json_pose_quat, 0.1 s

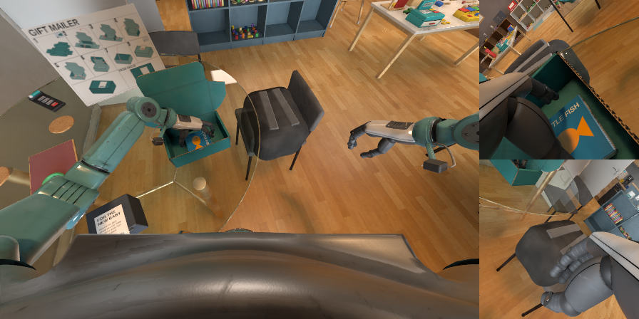R 400 -363 150, 0 0 -100, 82 57 0, 24, tips 15 27 124, 21 66 125, 4 66 125. L 513 165 44, 1 -1 -100, -43 90 -2, 96, tips 15 16 121, 21 -106 124, 4 -110 123. Base. Head 0 62. Camera 144 0 564, 47 0 -88, 0 -100 0
{"right": {"position": [0.400, -0.363, 0.150], "rotation": [0.000, 0.461, 0.887, 0.000], "gripper": 0.024, "thumb": [0.015, 0.027, 0.124], "index": [0.021, 0.066, 0.125], "middle": [0.004, 0.066, 0.125]}, "left": {"position": [0.513, 0.165, 0.044], "rotation": [0.003, -0.218, 0.976, -0.008], "gripper": 0.096, "thumb": [0.015, 0.016, 0.121], "index": [0.021, -0.106, 0.124], "middle": [0.004, -0.110, 0.123]}, "base": [0.000, 0.000, 0.000], "head": [-0.001, 1.080]}

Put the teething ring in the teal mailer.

{"right": {"thumb": [0.015, 0.028, 0.124], "index": [0.021, 0.067, 0.125]}, "left": {"position": [0.511, 0.169, 0.089], "rotation": [0.002, -0.218, 0.976, -0.008], "thumb": [0.015, 0.013, 0.122], "index": [0.021, -0.102, 0.125], "middle": [0.004, -0.108, 0.124]}}
